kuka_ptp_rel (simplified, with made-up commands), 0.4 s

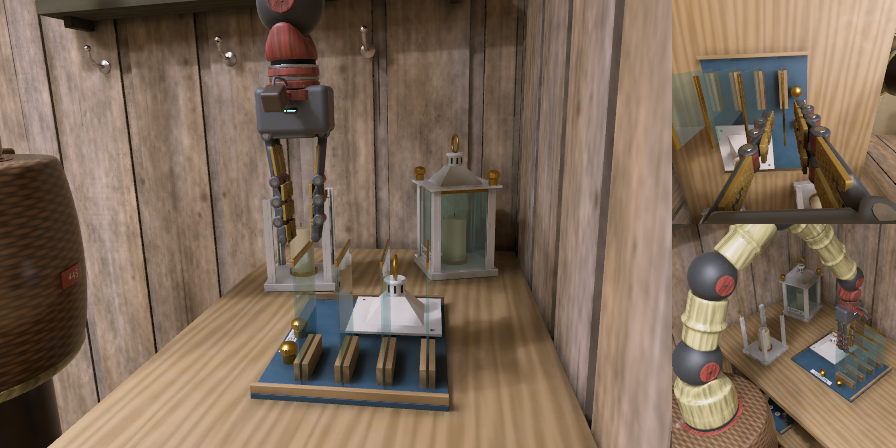R joints 12 23 29 93 0 35 -92, 583 -116 210, -1 0 -100, -98 17 1, 26. Torso joints 411. Base. Camera 636 -793 365, -1 97 -22, 100 0 -4

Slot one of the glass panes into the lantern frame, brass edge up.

PTP_REL {A1 -0.10, A2 3.62, A3 1.61, A4 -1.65, A5 -0.04, A6 -3.50, A7 0.63}
